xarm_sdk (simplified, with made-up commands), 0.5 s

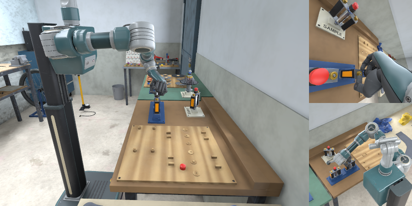R 451 33 109, -18 -30 -94, 87 -50 0, 8, tips 18 30 106, 18 64 108, 7 43 74, -10 40 65, -21 38 58. Base. Camera 498 -869 440, -6 92 -38, 100 7 1
arm.set_servo_cartesian([451.0, 33.3, 108.7, -179.8, 20.1, 60.0])
arm.set_gripper_position(72)
arm.move_thumb(17.9, 30.3, 106.2)
arm.move_index(17.8, 63.6, 107.7)
arm.move_middle(6.7, 43.2, 73.9)
arm.move_ring(-10.1, 39.9, 64.8)
arm.move_little(-21.4, 38.2, 58.2)
base.move(0.0, 0.0, 0.0)

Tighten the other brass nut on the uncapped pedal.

arm.set_servo_cartesian([452.1, 21.0, 153.0, -179.9, 15.9, 72.9])
arm.set_gripper_position(84)
arm.move_thumb(17.9, 29.1, 106.3)
arm.move_index(17.8, 64.5, 107.7)
arm.move_middle(6.7, 43.2, 73.6)
arm.move_ring(-10.0, 39.9, 65.8)
arm.move_little(-21.2, 39.1, 58.9)
